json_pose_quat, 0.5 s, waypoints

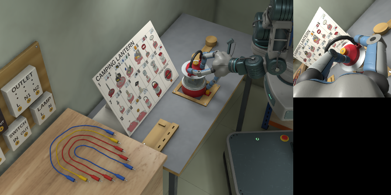R 466 -39 166, 76 -54 -36, -29 22 -93, 85, tips 0 20 136, 59 0 158, 0 125 137, -60 0 158. Base. Camera 673 1286 1370, 1 -68 -73, -100 2 -3
{"arm": {"position": [0.466, -0.039, 0.166], "rotation": [0.265, -0.374, 0.735, -0.499], "gripper": 0.085, "thumb": [0.000, 0.020, 0.136], "index": [0.059, 0.000, 0.158], "middle": [0.000, 0.125, 0.137], "ring": [-0.060, 0.000, 0.158]}, "base": [0.000, 0.000, 0.000]}

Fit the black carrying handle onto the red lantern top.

{"arm": {"position": [0.467, -0.039, 0.162], "rotation": [0.264, -0.379, 0.735, -0.496], "index": [0.045, 0.000, 0.157], "middle": [0.000, 0.125, 0.136], "ring": [-0.045, 0.000, 0.157]}}
